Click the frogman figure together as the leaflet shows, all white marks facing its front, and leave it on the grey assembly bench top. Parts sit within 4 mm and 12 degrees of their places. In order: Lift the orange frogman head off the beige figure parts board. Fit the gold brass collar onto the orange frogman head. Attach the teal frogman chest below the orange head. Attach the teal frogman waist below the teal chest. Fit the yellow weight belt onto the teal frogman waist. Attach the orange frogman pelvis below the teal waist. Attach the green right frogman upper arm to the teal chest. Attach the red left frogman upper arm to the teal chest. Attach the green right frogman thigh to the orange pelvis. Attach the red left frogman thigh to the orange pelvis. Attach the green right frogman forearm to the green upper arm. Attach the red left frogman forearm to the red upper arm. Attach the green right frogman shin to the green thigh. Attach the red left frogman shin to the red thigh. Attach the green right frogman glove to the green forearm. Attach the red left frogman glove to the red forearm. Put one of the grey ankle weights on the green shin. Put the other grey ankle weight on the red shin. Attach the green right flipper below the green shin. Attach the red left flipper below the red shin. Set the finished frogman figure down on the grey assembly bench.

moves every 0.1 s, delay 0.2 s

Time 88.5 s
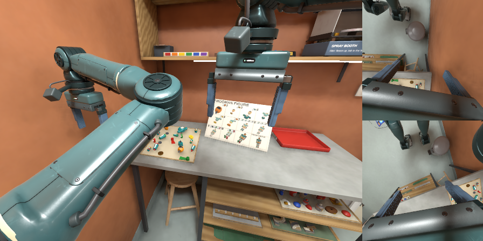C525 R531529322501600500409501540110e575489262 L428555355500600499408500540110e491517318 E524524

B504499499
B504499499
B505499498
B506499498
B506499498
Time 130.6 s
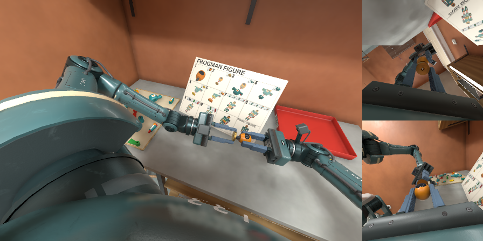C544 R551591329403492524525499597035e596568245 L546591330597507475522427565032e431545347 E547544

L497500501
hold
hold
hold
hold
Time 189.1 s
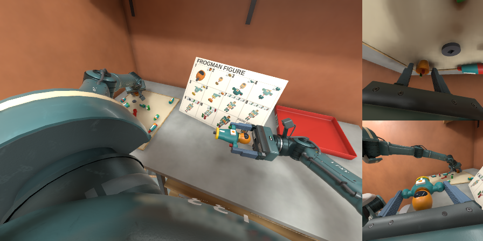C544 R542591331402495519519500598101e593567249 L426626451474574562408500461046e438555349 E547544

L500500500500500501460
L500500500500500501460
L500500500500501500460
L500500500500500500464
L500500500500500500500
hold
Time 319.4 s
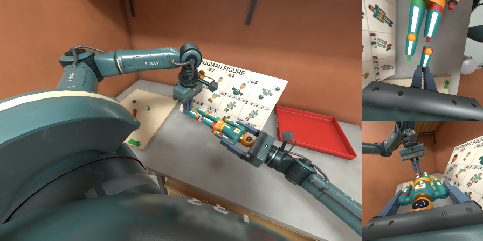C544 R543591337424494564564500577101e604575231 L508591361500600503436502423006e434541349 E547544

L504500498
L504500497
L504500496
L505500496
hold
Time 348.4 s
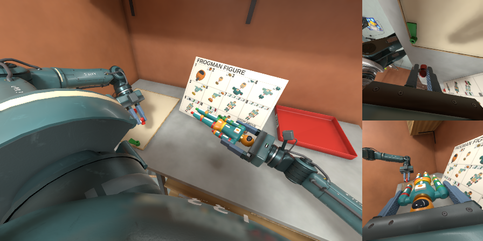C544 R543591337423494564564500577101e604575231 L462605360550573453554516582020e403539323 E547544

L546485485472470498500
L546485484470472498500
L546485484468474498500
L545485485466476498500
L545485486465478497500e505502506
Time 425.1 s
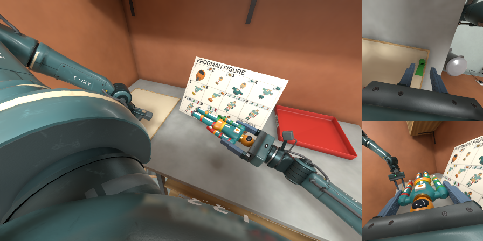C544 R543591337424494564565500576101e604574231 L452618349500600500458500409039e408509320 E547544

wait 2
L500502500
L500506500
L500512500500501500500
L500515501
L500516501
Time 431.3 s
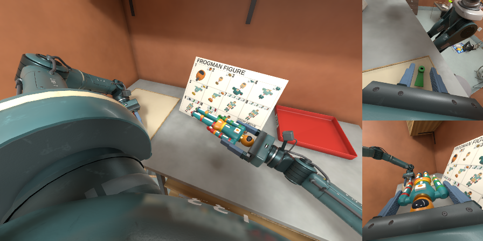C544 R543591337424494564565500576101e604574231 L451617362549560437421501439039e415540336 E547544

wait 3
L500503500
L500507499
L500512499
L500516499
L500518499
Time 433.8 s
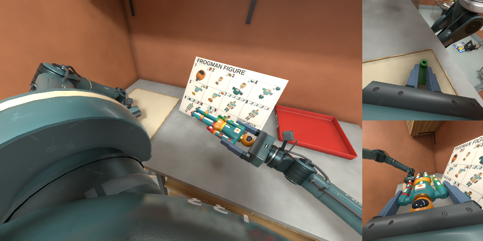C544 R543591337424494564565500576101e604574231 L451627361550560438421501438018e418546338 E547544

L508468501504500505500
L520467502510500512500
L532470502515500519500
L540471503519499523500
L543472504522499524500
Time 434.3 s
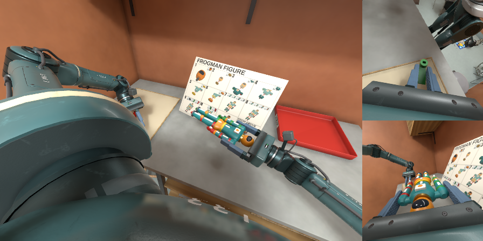C544 R543591337424494564565500576101e604574231 L457614362541572444421497438018e413535334 E547544

L544472504524498525500
L545471505525498525500
L544471506525497525500
L542471508525497523500e545550534
L531477507520497517500
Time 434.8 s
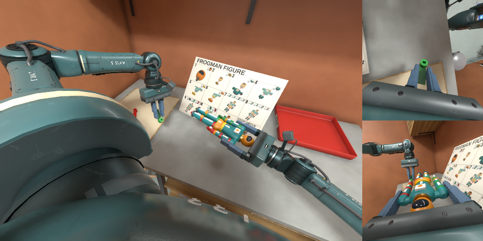C544 R543591337424494564565500576101e604574231 L480598364502598482426489433018e413534335 E547544

L521483504514498512500
L515489501510499509500e528510513
L515489502509499508500e527493513
L516489502509499508500e525479513
L516488502509499508500e524472512
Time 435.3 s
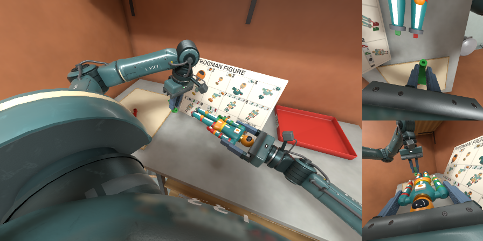C544 R543591337424494564565500576101e604574231 L493589366478597509432491427018e434550347 E547544

Re500500500 L518485502511500508500e528467511
L519484503512500509500e534464508
L520483503513499510500e538461506
L520485503514499510500e539465503
L519492503513499509500e538475501
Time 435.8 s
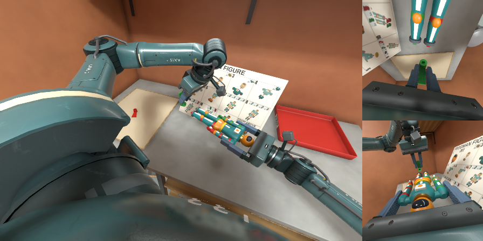C544 R543591337424494564565500576101e604574231 L504581368461588528434495425018e449536354 E547544

L517501502511499508500e536482499
L510514500506500505500e524491499
L504519499e513496499
L501517499e507497499
L501510500500500499500e504497499
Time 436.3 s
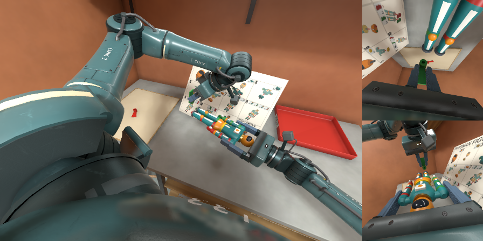C544 R542591337424494564565500576101e604574231 L512580369450576542436500424018e467523354 E547544

Le501499500
hold
hold
hold
hold
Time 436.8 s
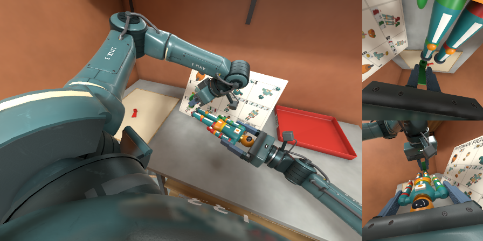C544 R543591337424494564565500576101e604574231 L513585369450576542435500424018e469522354 E547544

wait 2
L499502500499503500500
L499504500498505499500
L501503498498504499500
L503501497
L505500496
L504500496
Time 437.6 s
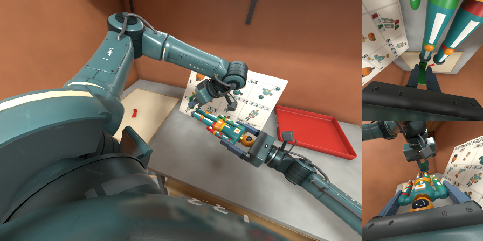C544 R543591337424494564565500576101e604575231 L513586368453577543432499427018e467523354 E547544

L503500497
L503500497
L503500497
L503500497
L504500497
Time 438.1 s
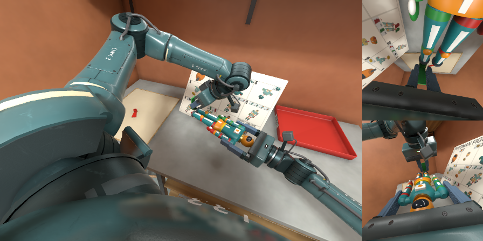C544 R543591337424494564565500576101e604575231 L515586367453577543431499427018e469523354 E547544

L504500497e506494498
L502500498
hold
hold
hold
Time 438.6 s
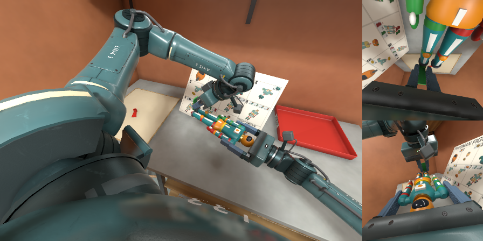C544 R543591337424494564565500576101e604574231 L516586365453577543431499427018e472521354 E547544

L500500499500500500510
L500500499500500500508
hold
hold
hold
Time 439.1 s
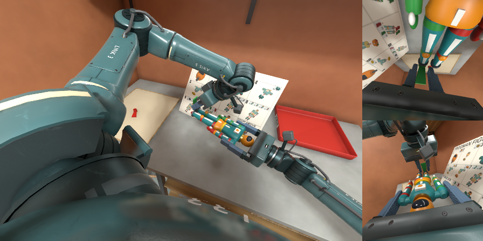C544 R543591337424494564565500576101e604574231 L516586365453577543431499427026e472521354 E547544

hold
L502498499
L503494498
L505487497499499498500
L506480497497498495500e495486497
L505474500495497492500e488480495
L503471503493497490500e480484496
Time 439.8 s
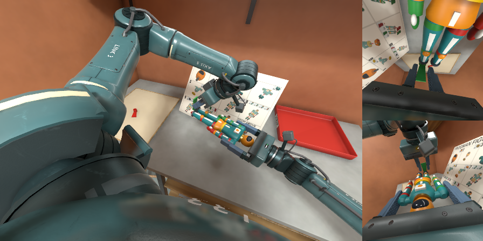C544 R543591337424494564565500576101e604574231 L517584364454578542432499427026e472520353 E547544

L496478510491498489500
L489487516490499488500
L484494520489500487500
L482500521489500487500
L487512517489500488500
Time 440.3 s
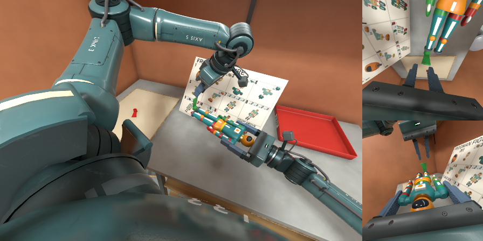C544 R543591337424494564565500576101e604574231 L517572368468590529435501424026e460515352 E547544

L493524511489500488500
L498530505490500489500
L501531501491500489500
L504529498492500490500
L506525496494500493500
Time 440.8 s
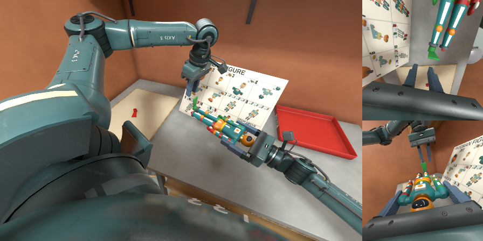C544 R543591337424494564565500576101e604574231 L511578375488598512435501424026e444524351 E547544

L507515494497500496500
L507506493
L506502494
L505501495
R497499502500499501500 L506500495499500499500
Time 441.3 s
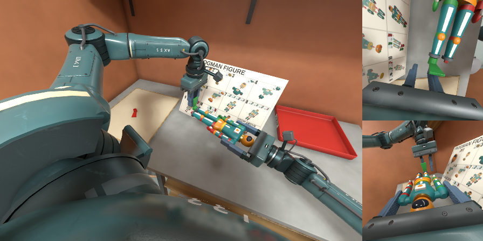C544 R543591337424494564565500576101e604574231 L514590374501600501435501424026e442529351 E547544

R495499504 L507500494499499499500
R491498506501498501500 L508500493498499498500
R487497508 L510500491498499497500
R485496508 L511500490497499496500
R484495508 L511499489497499496500
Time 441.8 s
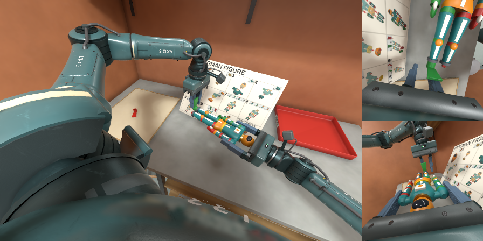C544 R543591338423494564564500577101e604574232 L516591372500600501436501423026e444529352 E547544

R483495508501498501500 L512499489
R484495508 L511499489
R487495505501499501500 L509499491498501497500
R490495502 L506498493498501498500
R493495500501500501500 L503498496499501499500
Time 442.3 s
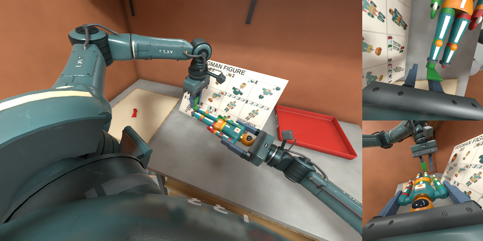C544 R543592338423494563564500577101e603574232 L516591372500600501437501423026e444529352 E547544

R496496498500501501500 L500498499499501499500
R498497499 L498499501
R499499499 L496499503
R501500500 L497500503
R501499500501500500500
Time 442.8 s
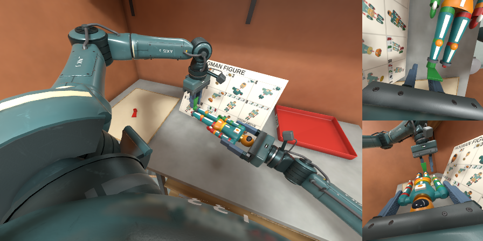C544 R542591337424494564565500576101e604575231 L516590372500600501434501424026e443529352 E547544

hold
hold
L497498502500500500512
L493497505
L485496510500497500500
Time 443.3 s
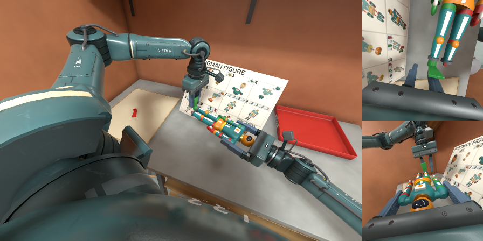C544 R543591337424493564564500576101e604575231 L515590373501600501435501424026e443529351 E547544

L475498515500492500500
L462503519500485500500
L452510521500479500500
L446514522500475500500
L445516523500473500500
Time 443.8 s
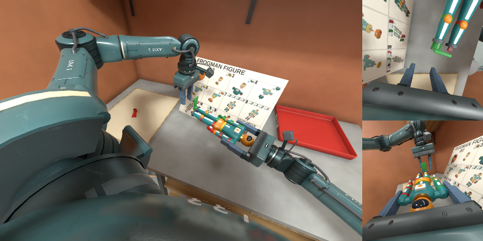C544 R543591337424493564564500576101e604575231 L507589378501600501441501419038e435531349 E547544

L444517523500472500500
L444517523500472501500
L444516523500473501500
L444516524500472500500
L444517523500472500500
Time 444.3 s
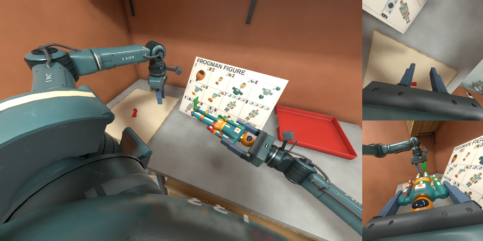C544 R543591337424493564564500576101e604575231 L478597389501600501485501401038e419538340 E547544

L445517523500473500500
L448517522500474501500
L453519519500477501500
L466522514500483500500
L480523509501490500500
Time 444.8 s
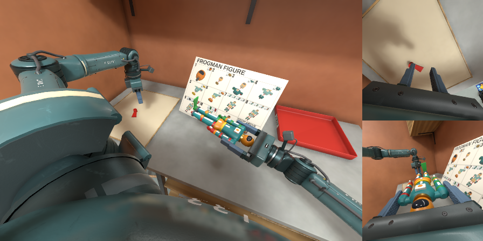C544 R543591337424493564565500576101e604575231 L445607403500600500540500408038e414540336 E547544

L492518504
L498511500
L500505500
L501501500500500500500
hold
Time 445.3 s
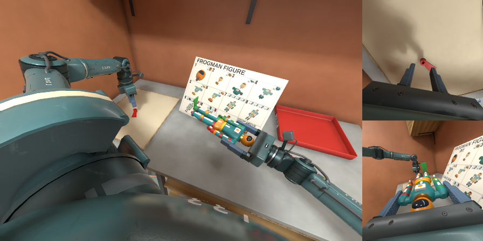C544 R543591337424493564564500576101e604575231 L434617407500600500555500417038e416540337 E547544

hold
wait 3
L500503500
L500507500
L500512499
L501516499
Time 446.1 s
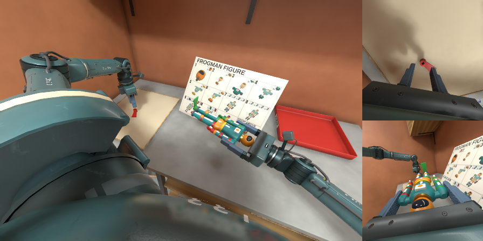C544 R543591337424493564564500576101e604575231 L435618407500600500555500417038e416540338 E547544

L500517500
L500516500
L500512500
L500507500
L500503500
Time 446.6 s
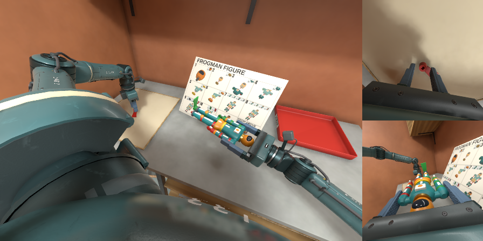C544 R543591337424493564564500576101e604575231 L435626407500600500555500417038e419541340 E547544

hold
hold
hold
L500500500500500500462
hold
hold
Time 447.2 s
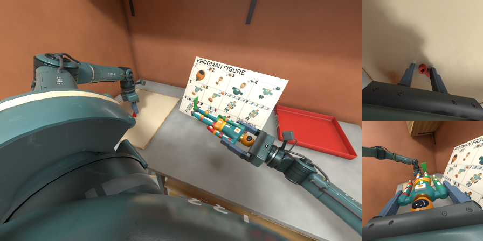C544 R543591337424493564564500576101e604575231 L435628407500600500555500417038e420541340 E547544

hold
hold
hold
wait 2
L500495500
L500490499500501500500
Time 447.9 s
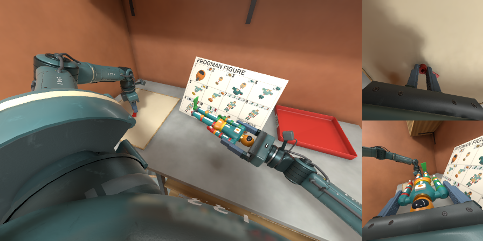C544 R543591337424493564564500576101e604575231 L435628407500600500555500417019e420541340 E547544

L498484496500507500500
L497482491500514500500
L496487483500526500500
L494493478500536500500
L493498475500541500500
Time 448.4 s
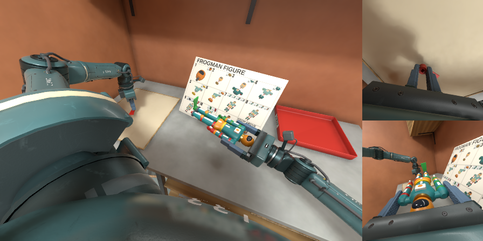C544 R543591337424493564564500576101e604575231 L434621404500600501542500409019e416541337 E547544

L493500474499542500500e481503477
L493501474499542500500e482505478
L493503476499540499500
L494508482499530500500
L497513488500519500500
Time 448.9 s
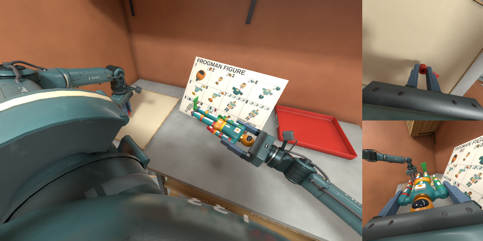C544 R543591337424493564564500576101e604575231 L431620391500600501469501405019e405542326 E547544

R500500500 L499515495500509500500
L499513498
L500509500
L500505500500500500500
L500502500
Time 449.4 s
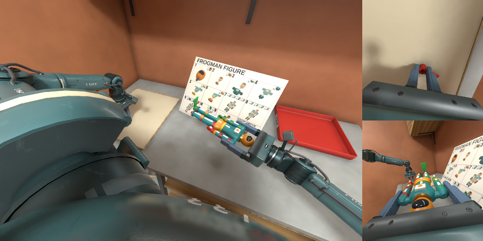C544 R543591337424493564564500576101e604575231 L429627387500600500446500416019e403542323 E547544

L500500500
hold
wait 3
L500500500500500500520
hold
hold
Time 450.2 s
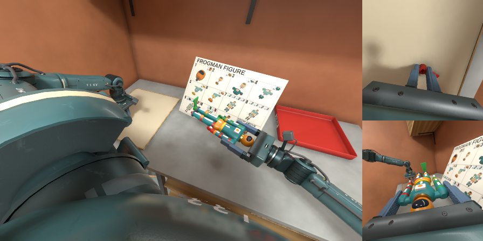C544 R543591337424493564564500576101e604575231 L430627387500600500446500416019e403542324 E547544

hold
hold
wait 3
L500498500
L500495500
L500489500500499499500
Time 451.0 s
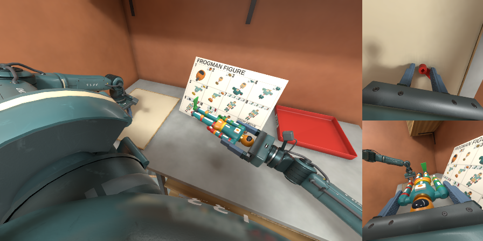C544 R543591337424493564564500576101e604575231 L430627387500600500446500416039e404542324 E547544

L500482499501498498500
L500481499503493494500
L498486499505486488500e487508479
L498492499505479482500
L498497499505475478500
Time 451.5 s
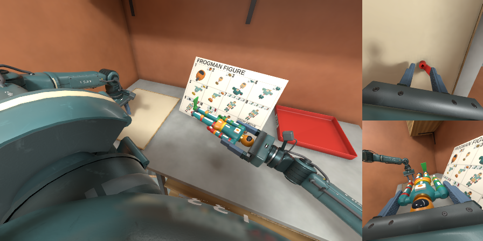C544 R543591337424493564564500576101e604575231 L429620386506600503453506412039e401541320 E547544

L498499499504473475500
L497499499502474473500e490521469
L497498499500475472500
L497498498498476471500
L497497498496478471500
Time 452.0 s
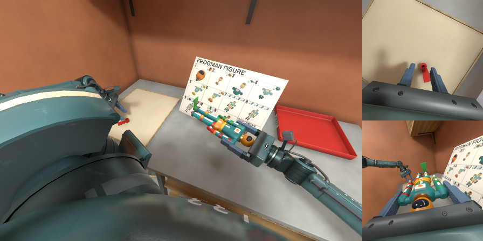C544 R543591337424493564564500576101e604575231 L428618386538590519498521402039e394549304 E547544

L497497499495481472500
L497497499496485477500e504525486
L498498499497491485500
L499499499498495492500
hold
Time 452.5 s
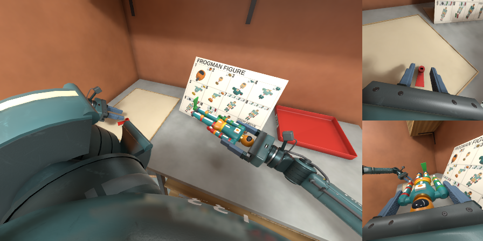C544 R543591337424493564564500576101e604575231 L426617385568564535542505409039e394563294 E547544

hold
hold
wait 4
L500502500
L500506500
L499512500
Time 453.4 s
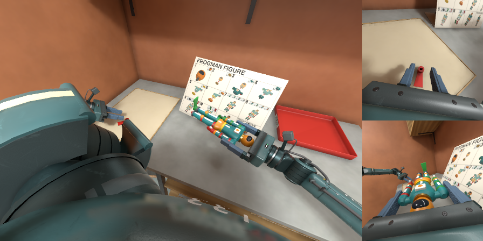C544 R543591337424493564564500576101e604575231 L426617385571560537546500411039e395565293 E547544

L499516500
L500517500
L500516500
L500511500501500501500
L500507499
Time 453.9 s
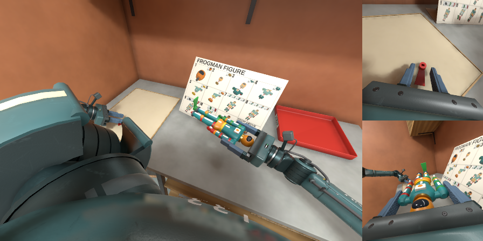C544 R543591337424493564564500576101e604575231 L426624385571560537546500411039e396567294 E547544

L500503499500500500500
L499501500
hold
L500500500
L500500500500500500461
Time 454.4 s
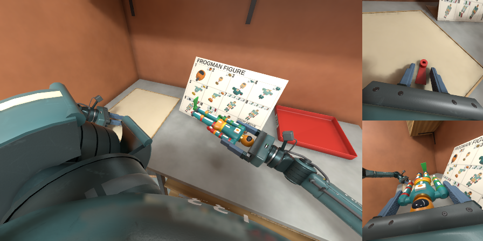C544 R543591337424493564564500576101e604575231 L426627385571560537546501411039e397569294 E547544

hold
L500499500
hold
hold
hold
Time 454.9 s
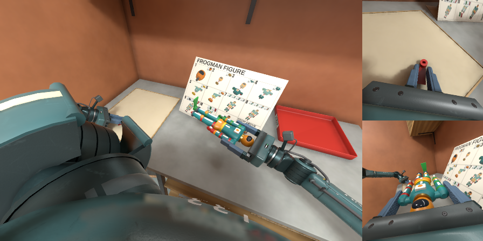C544 R543591337424493564564500576101e604575231 L426627385571560537546501411019e397569294 E547544

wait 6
L500495500
L501488499
L504478498501500502500
L509470497503501506500e491484487
L522469494508503514500
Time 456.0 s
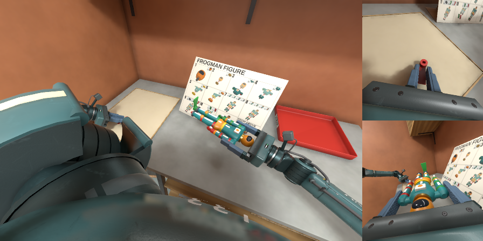C544 R543591337424493564564500576101e604575231 L426623385570560537546501411018e396568294 E547544

L534472490511505521500
L541475487512507525500
L543478486512508527500e493450505
L546479486511509528500e499453518
L546479486510510528500e504457528
